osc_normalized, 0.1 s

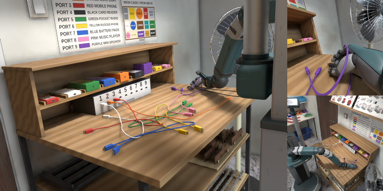R 523 647 797, 3 85 -53, 96 13 26, 21, tips 16 29 124, 23 66 125, 6 65 125. Base. Camera -689 7 1117, 75 61 -25, 61 -79 -8

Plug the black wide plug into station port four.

[0.000, -0.003, 0.053, 0.000, 0.000, 0.000, 0.60, 0.003, 0.024, -0.006, 0.002, 0.006, -0.003, 0.000, -0.012, -0.003, 0.000, 0.000, 0.000]
